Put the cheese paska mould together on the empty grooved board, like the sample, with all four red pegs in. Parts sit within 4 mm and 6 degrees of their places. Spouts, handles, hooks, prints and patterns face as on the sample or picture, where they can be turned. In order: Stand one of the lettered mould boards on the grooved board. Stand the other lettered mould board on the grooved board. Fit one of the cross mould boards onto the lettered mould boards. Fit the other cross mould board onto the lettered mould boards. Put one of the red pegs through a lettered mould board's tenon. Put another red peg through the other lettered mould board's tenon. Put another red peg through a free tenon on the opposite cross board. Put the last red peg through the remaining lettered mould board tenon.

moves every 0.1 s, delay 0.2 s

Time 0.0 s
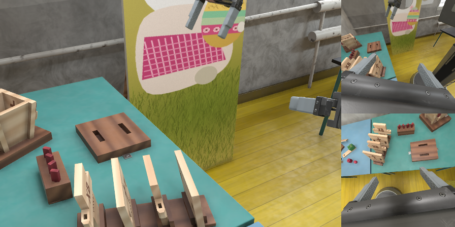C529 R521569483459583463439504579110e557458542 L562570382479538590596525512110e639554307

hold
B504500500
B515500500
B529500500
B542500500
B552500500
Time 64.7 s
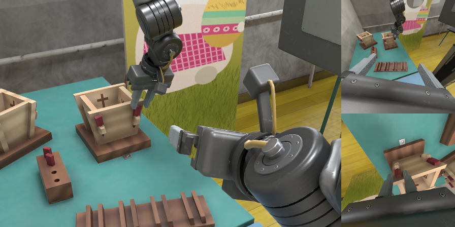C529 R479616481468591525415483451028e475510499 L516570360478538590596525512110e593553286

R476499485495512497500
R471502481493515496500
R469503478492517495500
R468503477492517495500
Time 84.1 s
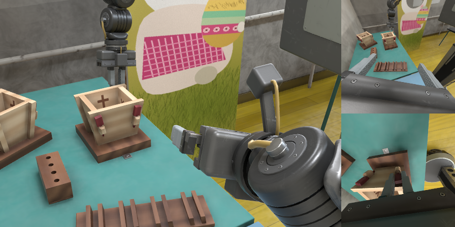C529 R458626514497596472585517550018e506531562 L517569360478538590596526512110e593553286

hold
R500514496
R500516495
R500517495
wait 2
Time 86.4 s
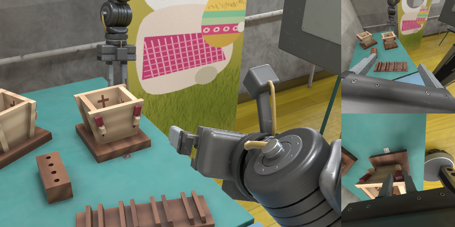C529 R458621516497596474585516549028e509529564 L516570360478538590596525512110e593553286

R499498500504500501500
R500499500
hold
R500500500500500500472
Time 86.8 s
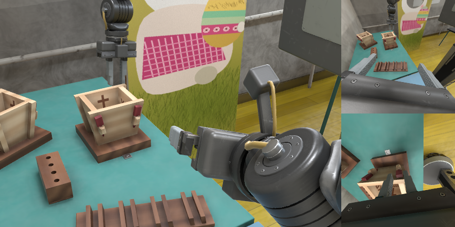C529 R458619516495598479585515550028e508529563 L516570360478538590596525512110e593553286

hold
hold
hold
hold
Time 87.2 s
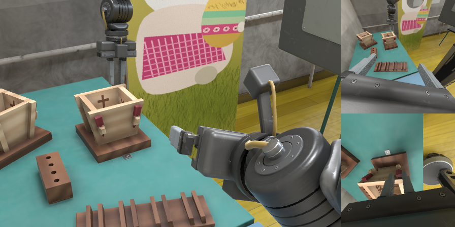C529 R458619516495598480586515550006e508529563 L516570360478538590596525512110e593553286

hold
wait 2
R500504499
R500508498
R501510497
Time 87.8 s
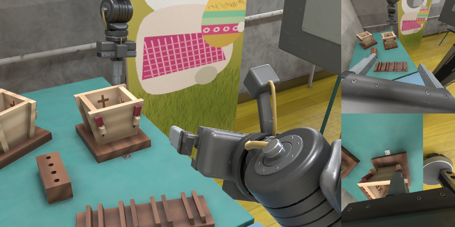C529 R458620516495598480585515550000e508529563 L516570360478538590596525512110e593553286

R500510497
R501512496
R501515496
R501516496
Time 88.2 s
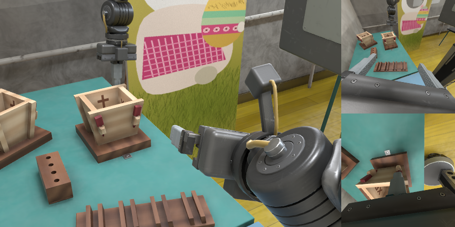C529 R458621515494598479585516549000e507530563 L517569360478538590596526512110e593553286

R501516495 L497501499
hold
hold
R501506498
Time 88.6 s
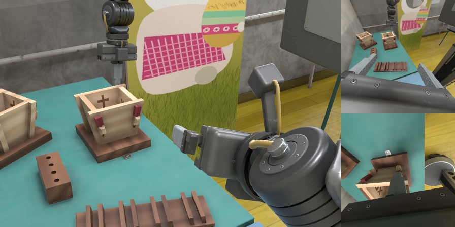C529 R458621515493598480585516549000e507530563 L517569360478538590596526512110e593553286

R501495501500499498540
R501477505500499499540
R501460512500500500540 L500499500
R498453519500501500540
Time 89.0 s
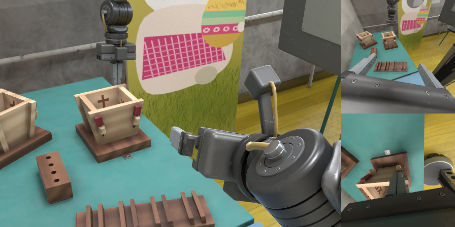C529 R457618516495598480585515550015e508529563 L515570360478538590596525513110e594553285

R494456524500501500531 L501499501
R487464527
R483469528
R485477522e496490497 Le500501500
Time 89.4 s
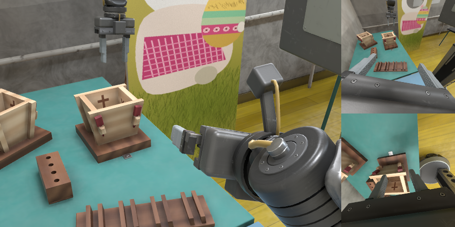C529 R455600525494598479586516549060e512526567 L516569360478538590596525512110e593553286

R490483514e496489496
R495490507e498490497 L502500499
Re499495499
hold
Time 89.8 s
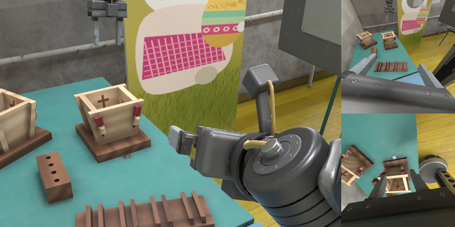C529 R451592532495598479586515550060e511522566 L516569360478538590596525512110e593553286

hold
hold
hold
hold
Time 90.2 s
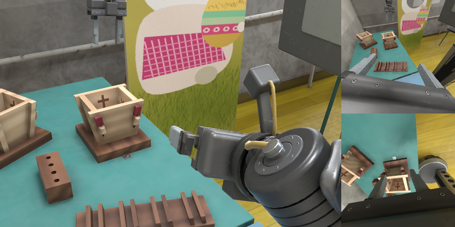C529 R451593532495598480586515549060e511522566 L516570360478538590596525512110e593554286

hold
hold
hold
hold
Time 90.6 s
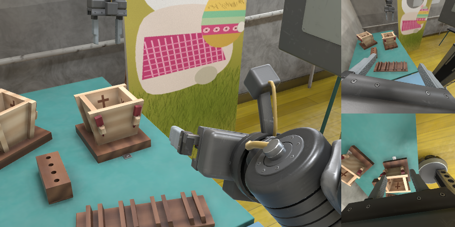C529 R451592532495598480586515549060e511522566 L516570360478538590596525512110e593554286

hold
hold
hold
hold
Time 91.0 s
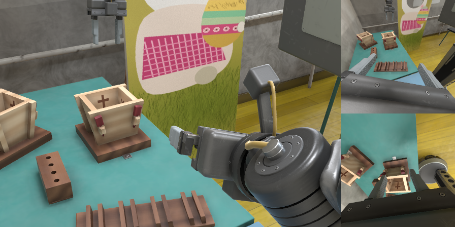C529 R451593532495598480586515550060e511522566 L516570360478538590596525512110e593554286

done
